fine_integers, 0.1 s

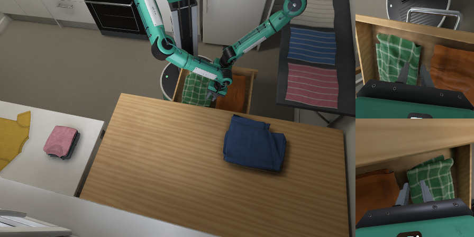R 524 15 771, -3 -36 -93, -45 -83 34, 28. L 361 99 769, -15 -31 -94, 42 84 -34, 28. Base. Camera 1205 -225 1984, -44 1 -90, 22 97 -9
52429,1522,77077,26952,-6520,733,2839,36065,9923,76913,-6891,-29402,5182,2812,0,0,0

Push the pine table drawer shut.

52529,1737,77776,27036,-6429,814,2839,36178,10130,77631,-6911,-29455,5100,2812,2,-10,5
